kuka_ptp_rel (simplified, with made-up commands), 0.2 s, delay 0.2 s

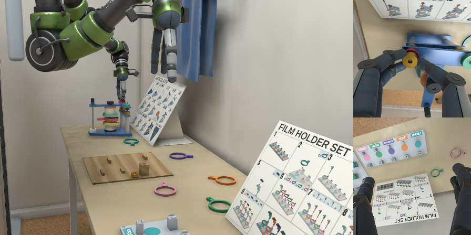R joints 38 -4 135 -35 -105 -137, 301 -469 401, 0 1 -100, 14 99 1, 126, tips 0 -75 146, 12 74 147, -12 74 147. L joints 50 36 38 23 -104 37, 445 594 166, 1 4 -100, -4 -100 -4, 15, tips 0 15 144, 12 -18 147, -12 -16 146. Torso joints 840. Base. Camera 36 -1241 481, 35 91 -22, 94 -35 3

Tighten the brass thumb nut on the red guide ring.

L: PTP_REL {A1 -1.46, A2 1.39, A3 -2.62, A4 -7.84, A5 -0.21, A6 -11.51}
L: GRIP(0.3)
